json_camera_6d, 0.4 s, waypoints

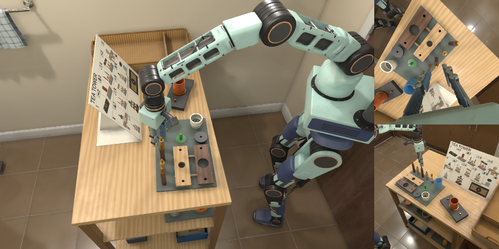R -99 50 976, 0 61 79, -47 70 -54, 37. Base. Camera 969, 0 -61 -79
{"arm": {"position": [-0.099, 0.050, 0.976], "rotation": [0.881, 0.375, -0.289, -0.474, 0.698, -0.538], "gripper": 0.037}, "base": [0.000, 0.000, 0.000]}

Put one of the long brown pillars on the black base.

{"arm": {"position": [-0.097, 0.096, 1.035], "rotation": [0.881, 0.375, -0.289, -0.473, 0.698, -0.538], "gripper": 0.037}, "base": [0.000, 0.000, 0.000]}
